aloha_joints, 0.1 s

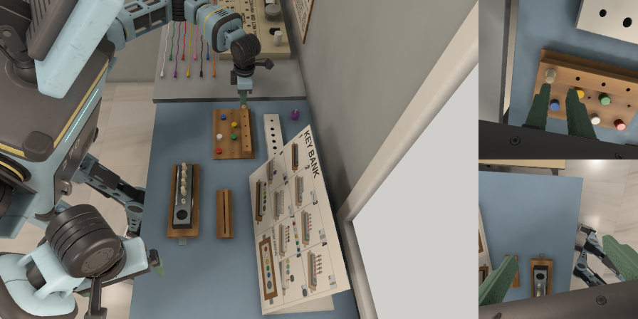R joints 139 68 -86 119 -70 108 -66, 394 -331 305, 0 -1 -100, -87 -50 0, 110. L joints 108 64 -87 103 86 -87 52, 488 370 102, 0 -1 -100, 24 -97 1, 22. Torso joints 416. Base. Camera 609 -436 920, -9 55 -83, 98 19 2
[1.886, 1.125, -1.516, 1.798, 1.509, -1.516, 0.914, 0.20, 2.421, 1.183, -1.505, 2.070, -1.223, 1.879, -1.151, 1.00, 0.416, 0.000, 0.000, 0.000]

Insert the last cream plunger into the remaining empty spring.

[1.879, 1.136, -1.512, 1.765, 1.505, -1.512, 0.869, 0.20, 2.421, 1.183, -1.505, 2.070, -1.223, 1.879, -1.151, 1.00, 0.416, 0.000, 0.000, 0.000]
